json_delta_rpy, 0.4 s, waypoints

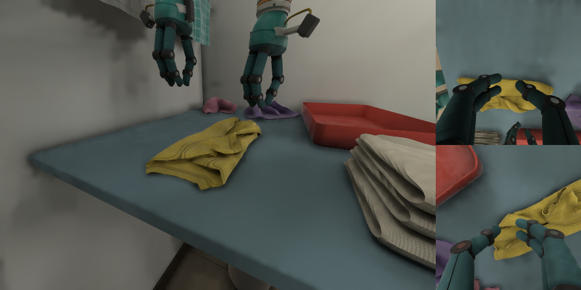R 547 31 90, 1 0 -100, -82 57 -1, 24, tips 0 -21 146, 12 20 147, -12 20 147. L 518 218 134, 0 0 -100, 99 -12 0, 23, tips 0 21 146, 12 -19 147, -12 -19 147. Base. Head 17 23. Camera 191 27 123, 88 27 -39, 29 -96 0

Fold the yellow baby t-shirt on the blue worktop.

{"right": {"position": {"x": 33.0, "y": -27.2, "z": 2.6}, "rotation": {"roll": 0.0, "pitch": -0.1, "yaw": -15.9}, "grip": 0.20, "thumb": {"thumb_x": 0.0, "thumb_y": -0.7, "thumb_z": 0.2}, "index": {"index_x": 0.0, "index_y": 0.3, "index_z": 0.1}, "middle": {"middle_x": 0.0, "middle_y": 0.4, "middle_z": 0.1}}, "left": {"position": {"x": 74.5, "y": -24.2, "z": -23.9}, "rotation": {"roll": 0.4, "pitch": -0.3, "yaw": 0.0}, "thumb": {"thumb_x": 0.0, "thumb_y": 0.0, "thumb_z": 0.1}, "index": {"index_x": 0.0, "index_y": -0.1, "index_z": 0.0}, "middle": {"middle_x": 0.0, "middle_y": -0.3, "middle_z": 0.1}}}
